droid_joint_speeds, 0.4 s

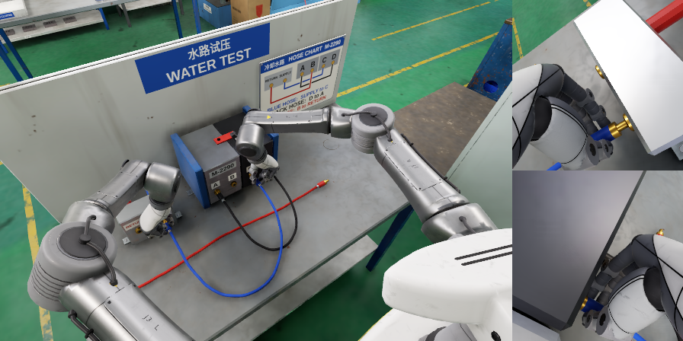R joints 89 38 -87 67 -95 92 -41, 697 -128 76, 5 30 -95, -2 -95 -31, 12, tips 16 35 134, 25 63 135, 7 64 135, -11 47 60. L joints 101 46 -115 72 -78 74 -48, 695 216 76, 5 -31 -95, 1 -95 31, 12, tips 16 -36 134, 25 -63 136, 6 -64 134, -11 -46 60. Torso joints 694. Base. Camera 126 238 876, 57 -36 -74, -54 -84 -1

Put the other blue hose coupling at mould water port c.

[0.00, -0.01, 0.00, -0.04, 0.00, 0.00, -0.02, 1.00, 0.000, 0.000, 0.000, 0.000, 0.000, 0.000, 0.000, 0.000, 0.000, 0.000, 0.000, 0.000, -0.01, -0.01, 0.00, -0.04, 0.01, 0.00, -0.02, 1.00, -0.001, -0.002, 0.002, 0.000, 0.000, 0.000, 0.000, 0.000, 0.000, 0.000, 0.000, 0.000, 0.000, 0.000, 0.000, 0.000]
